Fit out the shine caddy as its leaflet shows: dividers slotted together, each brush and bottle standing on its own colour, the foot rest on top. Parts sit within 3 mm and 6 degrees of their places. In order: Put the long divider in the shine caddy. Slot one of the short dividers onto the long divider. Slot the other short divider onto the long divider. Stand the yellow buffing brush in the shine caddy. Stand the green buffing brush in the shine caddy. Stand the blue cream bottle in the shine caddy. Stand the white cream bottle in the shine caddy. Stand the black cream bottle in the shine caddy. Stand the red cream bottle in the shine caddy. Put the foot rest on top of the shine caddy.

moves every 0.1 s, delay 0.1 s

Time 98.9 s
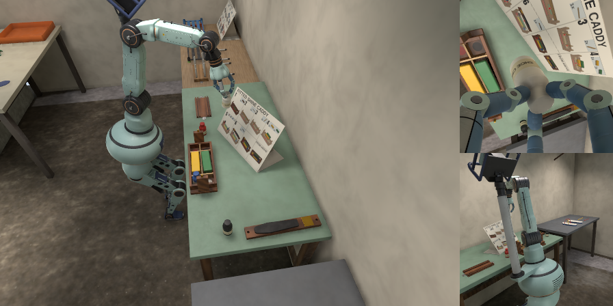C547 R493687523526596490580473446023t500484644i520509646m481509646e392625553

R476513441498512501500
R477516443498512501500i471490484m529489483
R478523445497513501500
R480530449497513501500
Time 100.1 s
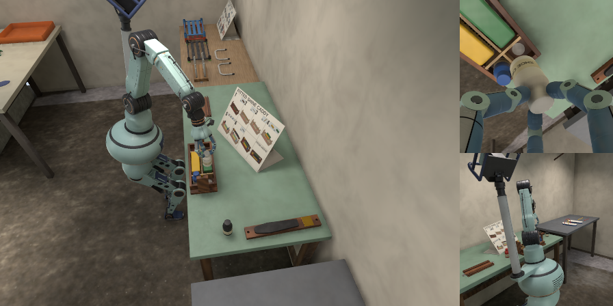C547 R471732466516595473546469417023t500484644i520510646m481509646e406631537

R499541498t500514493i471490484m530490483
R500532500
R500518500
hold
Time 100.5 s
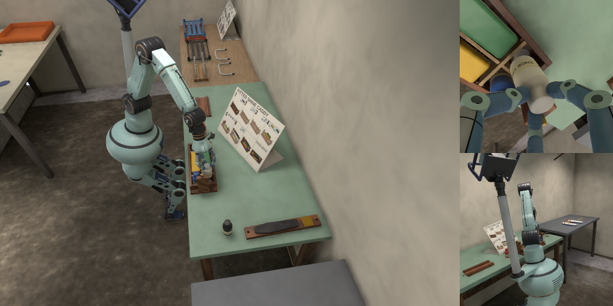C547 R470750464515595472545468416023t500484644i520510646m482509646e413635531

hold
hold
R500508499496500498500
R500516499492500497500
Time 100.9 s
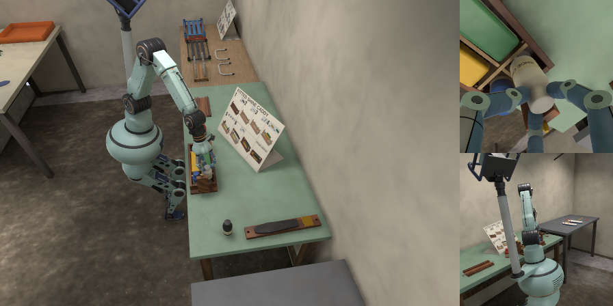C547 R470752464516595472544467417023t500484644i520510646m482509646e413635530

R501519501494500498500
R501519501
R500517500
R500514500
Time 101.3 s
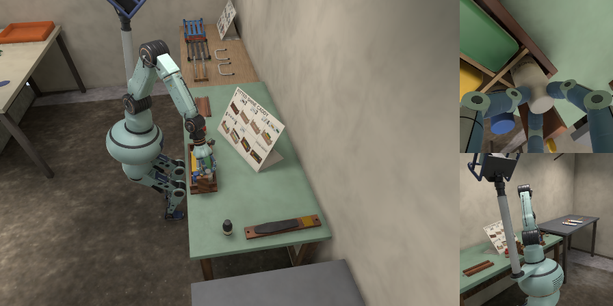C547 R470760464518592465544461419023t500484644i520510646m482509646e417637529

R500507501
Rt500512494i471490484m530490482
hold
hold
R500500500500500500500
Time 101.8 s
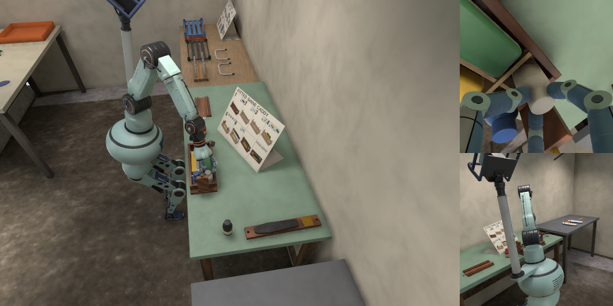C547 R470762464519592465543460419023t500485644i520511646m482510646e418638528

hold
hold
hold
R500500500
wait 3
R500502500t500508496i479492490m521491489
R500504499t500502499i493498498m507498498
R500504499t500499500i501501500m499501500
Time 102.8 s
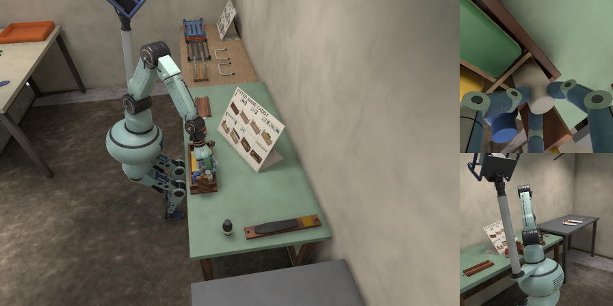C547 R470762464519592465543460419023t500484644i520510646m481510646e418638528

R500501499t500497500i503501500m497502500
R500489499t500493501i504502500m496503500
R501472499t500488502i506504500m494504500
R501457499i504504500
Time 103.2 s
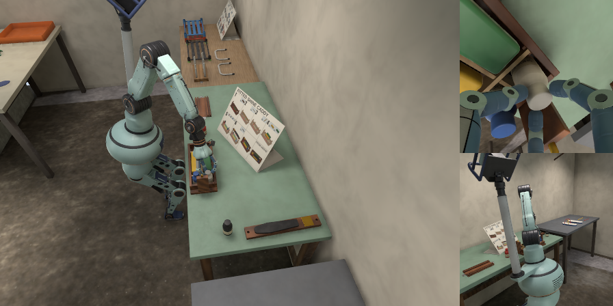C547 R470758464519592465543460419032t500479645i524512646m478512646e417638529

R501453495500499500500i501502500
R508461479498497498500m499501500
R515476463497496497500t500498500
R519492452496496497500
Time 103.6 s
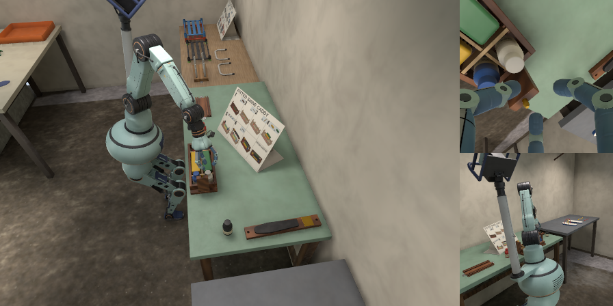C547 R473741458522591464545458421043t500471646i526515646m474515646e410633534

R520502448495495496500
R520507447494495496500
R520509447495495497500
R520511449496495498500
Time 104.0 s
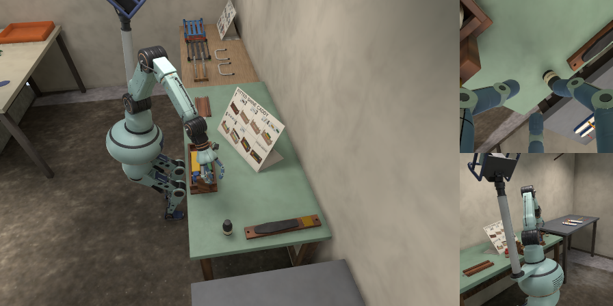C547 R482742436528587460548451427044t500470646i526515646m474515646e416640521

R519512452497495499500
R516512457498496500500
R514512464499497500500
R512513470499497499500
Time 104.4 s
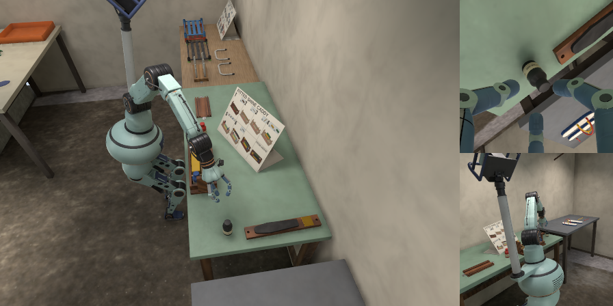C547 R490746416531586460553449432044t500470646i526515646m474515646e423652507

R509512476
R505507487499499500500
hold
hold
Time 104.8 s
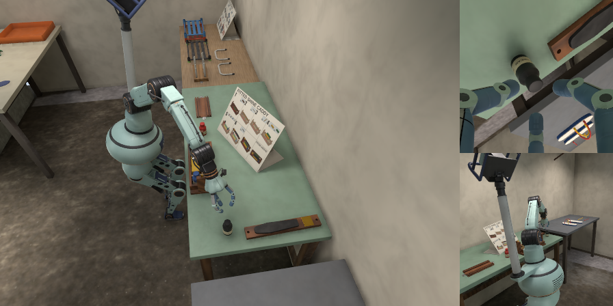C547 R493751408532586460554449433044t500470646i526515646m474515646e426661499

hold
R500512491t500496500i504502500m497502500
R500523482
R502527479i503502500m497502500
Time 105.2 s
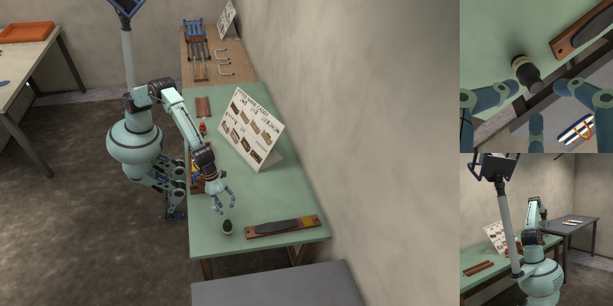C547 R493754406532586460554449434047t500468646i527516646m473515646e426663497

R504526480
R505524485
R506519490
R504511495
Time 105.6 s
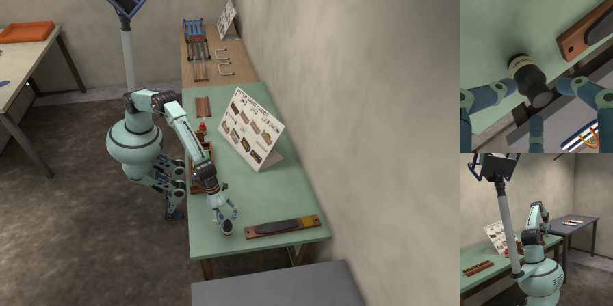C547 R495765398532586460554449433052t500466646i529517646m471517646e429675490

R501504498
hold
hold
Rt500505500i495497500m505497500
Rt500511500i490494500m510494500
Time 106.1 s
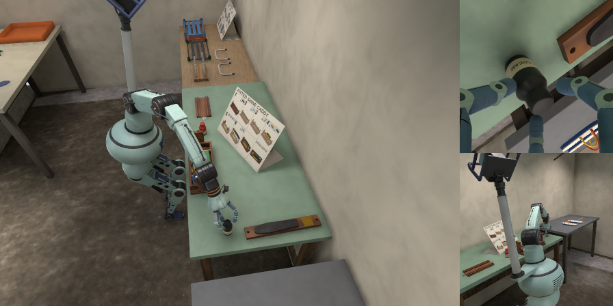C547 R496766397532586460554449434052t500466646i529517646m471517646e429678489

Ri490494500m510494500
Rt500511500i491494500m510495500
Rt500504499i494496498m506497498
Rt500504498i492495496m508495496
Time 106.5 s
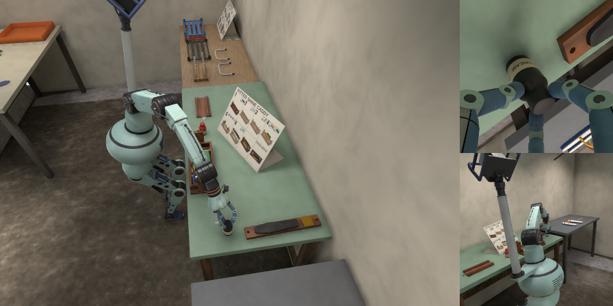C547 R496766397532586460554449434031t500477646i521512647m479512647e429678489

R500499500t500508497i487493494m513493494
R500490500t500510497
R500480500i486494494m514493494
R500474500t500507497i485494493m515494493
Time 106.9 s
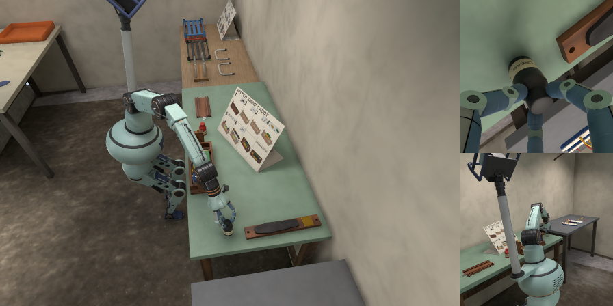C547 R496765398532586460554449433025t500481645i520509646m480509646e429677489

R500475500t500507497i484493493m517493493
R500477500t500508496i483493492m518493492
R500481500t500509496i482493491m519492491
R500488500t500510496i480492491
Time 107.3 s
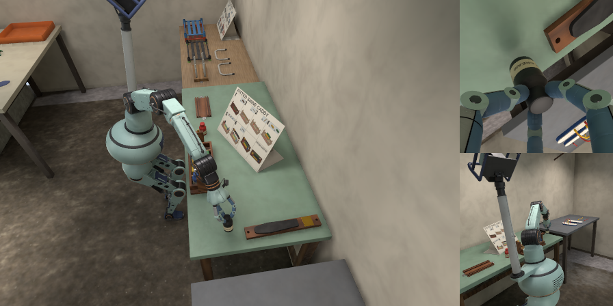C547 R495754397532586460554449434025t500482645i520508646m481509646e428672491

Rt500510495i479492490m520491490
Rt500511495i478491489m522491489
Rt500512494i478491488m523490488
Ri477491488m524490487
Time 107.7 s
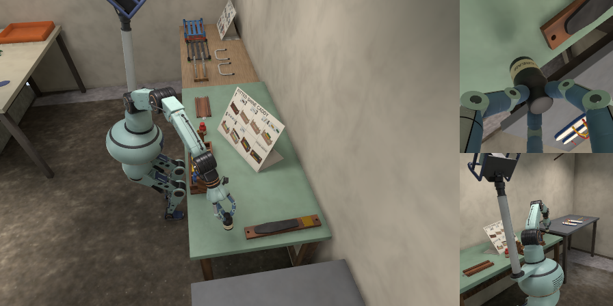C547 R496751397532586460554449434024t500482645i519508646m481509646e427671491

Rt500513493i476490486m525489486 B500499500
Rt500514493i475490486m526489486 B499496501
Ri474489485m527489485 B499493503
Rt500515492i473489484m528488483 B499491504
Rt500516492i472488484 B498488504
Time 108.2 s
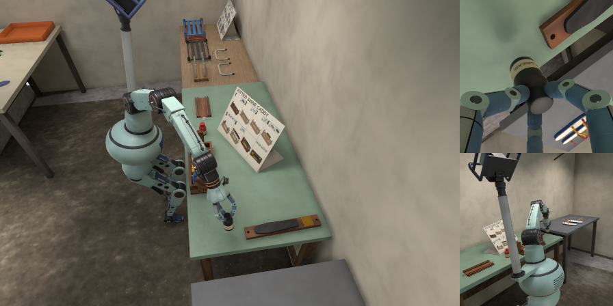C547 R496751396533586460554449434023t500483645i519508646m481509646e427671490

B497486505
B497483506
B497481507
B497478508
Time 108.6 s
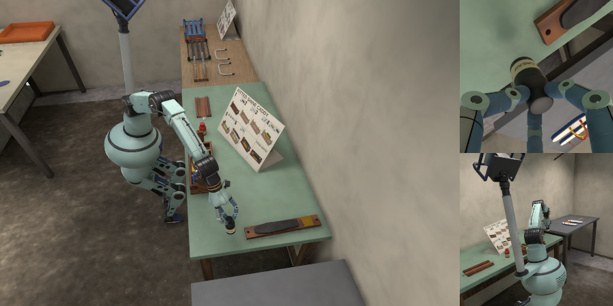C547 R498751392533586461555449435023t500483645i519508646m481509646e428671484

B496476509
Rt500515492i472489484m529488483 B495475510
B495473510
B495470511
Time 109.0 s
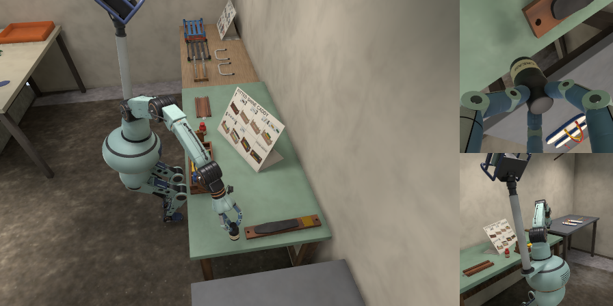C547 R503751385534586462557449436023t500483645i519508646m481509646e430671476

B495468511
B495467512
B495465513
B494464514
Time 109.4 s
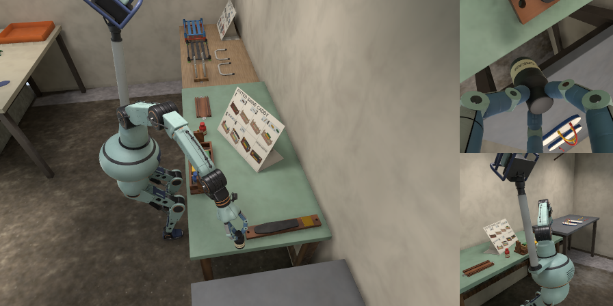C547 R508751376535586463559449438023t500483645i519508646m481509646e433671464

B494463514
Ri471490484m529489483 B494462514
B494461514
B493460514
